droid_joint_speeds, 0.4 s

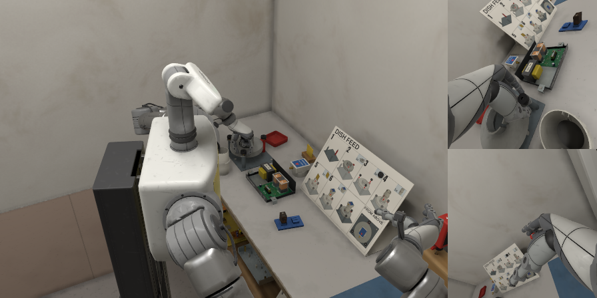R joints 29 42 -5 110 -97 57 -116, 578 -105 436, -7 97 -24, 99 4 -12, 104, tips 9 -10 133, 25 112 135, 7 113 135, -11 113 131. L joints -45 54 37 103 91 -59 -44, 234 696 90, -2 -1 -100, -97 25 2, 20, tips 14 -26 134, 16 -76 135, 7 -47 78, -11 -43 71. Torso joints 811. Base. Camera 145 -897 1165, 0 83 -55, 100 -3 -4

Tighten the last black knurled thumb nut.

[0.00, 0.00, 0.00, 0.00, 0.00, 0.00, 0.00, 0.00, 0.000, 0.000, 0.000, 0.000, 0.000, 0.000, 0.000, 0.000, 0.000, 0.000, 0.000, 0.000, 0.27, -0.68, -0.11, 0.55, -2.15, -0.28, 2.61, 0.81, 0.000, 0.000, 0.000, 0.000, 0.000, 0.000, 0.000, 0.000, 0.000, 0.000, 0.000, 0.000, 0.001, 0.000, 0.000, 0.000]
